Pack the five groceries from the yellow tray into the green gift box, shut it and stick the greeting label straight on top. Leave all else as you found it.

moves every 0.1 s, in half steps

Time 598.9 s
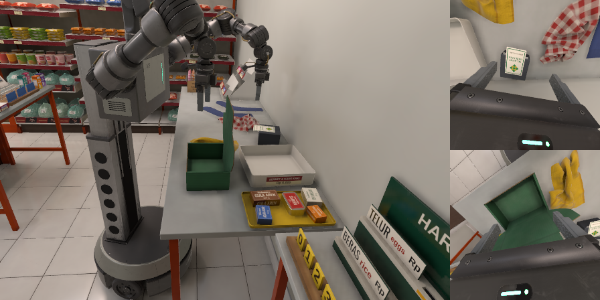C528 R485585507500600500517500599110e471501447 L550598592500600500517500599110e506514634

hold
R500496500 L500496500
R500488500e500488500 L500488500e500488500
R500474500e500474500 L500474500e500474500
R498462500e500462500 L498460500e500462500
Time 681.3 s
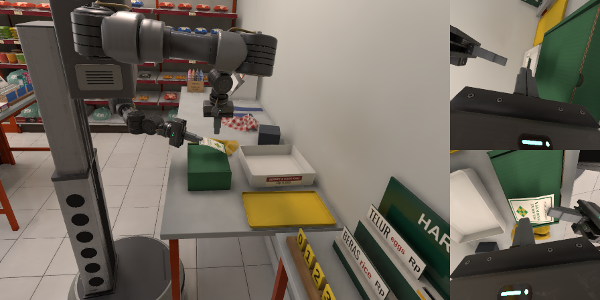C528 R499609496498598517401500489000e522524430 L483620495595514471485599498000e381608566

L473568479500498500500
L485564495
L490552500
L494532501
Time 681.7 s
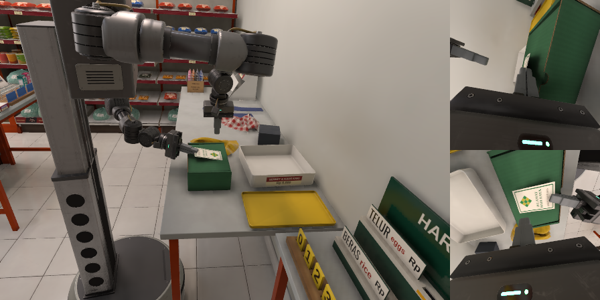C528 R499609496498598517401500489000e522524430 L480632494595514472485599498000e378608562

L498512500
hold
hold
R501524496
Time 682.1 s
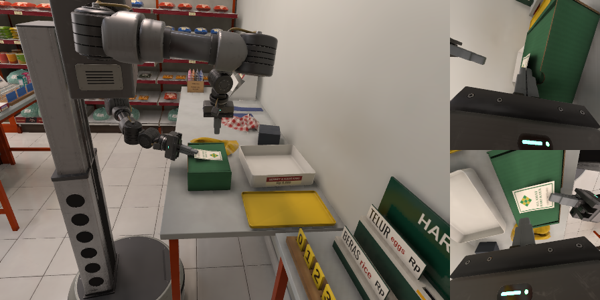C528 R499609496498598517401500489000e522524430 L480632494595514472485599498000e378608562

R503550492
R503576492
R503588494
R500586500
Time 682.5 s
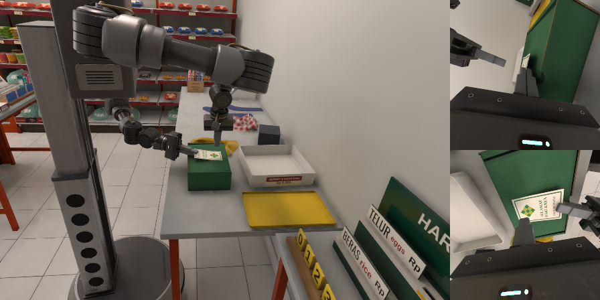C528 R500624495498598517401499489000e521535429 L480632494595514472484599498000e378608562

R499576506 L500500500500500500510
R498558510e490538510 L500496500
R499544508e492526511 L500494500
R499524504
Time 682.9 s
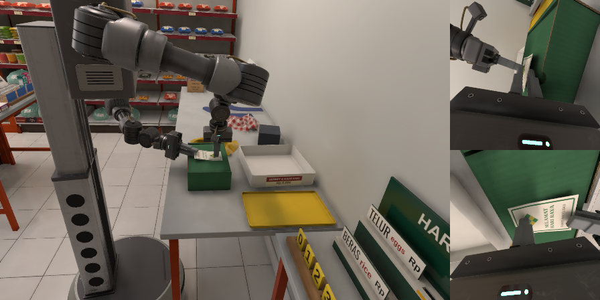C528 R499635496498599517401500489000e518543431 L480632494595514472484599498010e378609562

hold
hold
hold
hold
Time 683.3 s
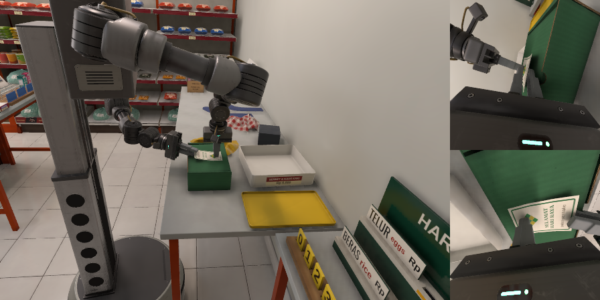C528 R499635496498599517401500489000e518543431 L480632494595514472485599498010e378608562

hold
hold
L472496509e483494517
R500504500 L446490521
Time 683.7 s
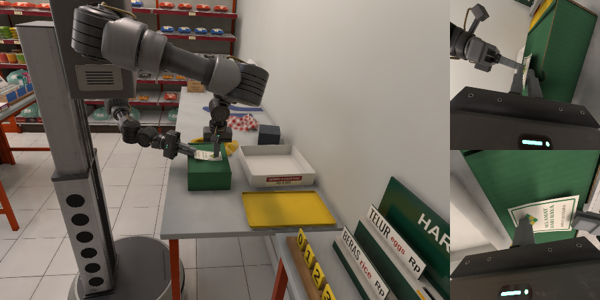C528 R499635496498598517401500489000e518543431 L476631495595515472484599499010e377608563

R498490502 L438482540
R492478501 L448476556
R468476499 L461470572
R446488493 L470466582
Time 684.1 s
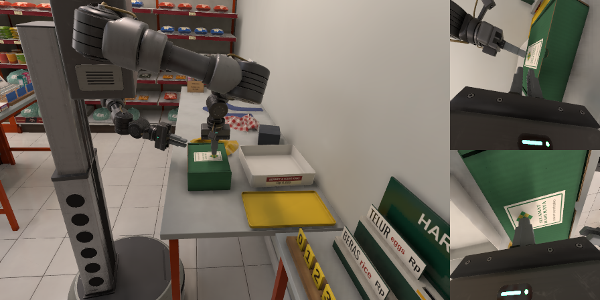C528 R495632496498598517401500489000e519542431 L467626507595515472484599498010e367603574

R450514494 L479464586e483460586
R474532498 L483464588e489456587
R492528501 L487466587
R498510500 L489466585
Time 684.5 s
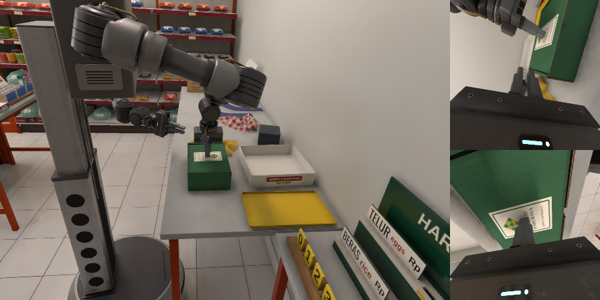C528 R490635495498598517401500489000e517546432 L463619524595515472484599499010e364594592

R498492500 L490468580
R492478499 L492472568
R468476497 L495484542
R444488492
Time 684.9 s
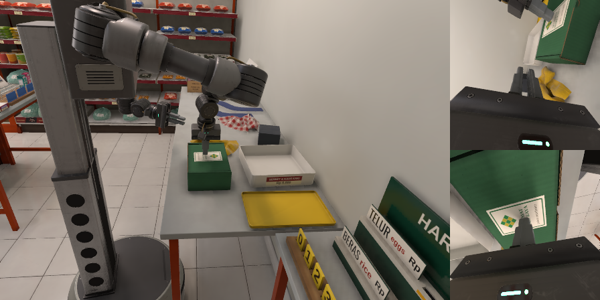C528 R486632495498598517401500489000e518544433 L462615536595515472484599498010e362586604

R450514494e493516519 L500498500
R474532496
R492528499
hold
